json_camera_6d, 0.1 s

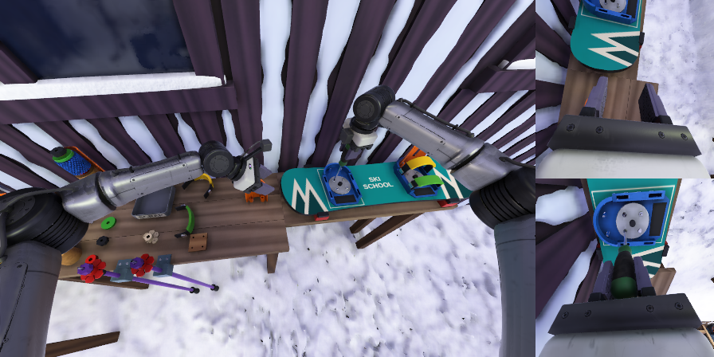R 269 -90 601, 0 58 82, 24 79 -56, 29. L -5 10 548, 70 34 62, 11 81 -57, 50. Base. Head -6 55. Camera 662, 0 -57 -82
{"right": {"position": [0.269, -0.090, 0.601], "rotation": [0.971, -0.198, 0.136, 0.240, 0.794, -0.559], "gripper": 0.029}, "left": {"position": [-0.005, 0.010, 0.548], "rotation": [0.703, -0.470, -0.534, 0.111, 0.814, -0.570], "gripper": 0.050}, "base": [0.000, 0.000, 0.000], "head": [-0.107, 0.960]}

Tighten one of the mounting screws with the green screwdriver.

{"right": {"position": [0.270, -0.089, 0.602], "rotation": [0.961, 0.226, -0.161, -0.277, 0.790, -0.546], "gripper": 0.000}, "left": {"position": [-0.005, 0.010, 0.548], "rotation": [0.703, -0.470, -0.534, 0.111, 0.814, -0.570], "gripper": 0.050}, "base": [0.000, 0.000, 0.000], "head": [-0.108, 0.960]}
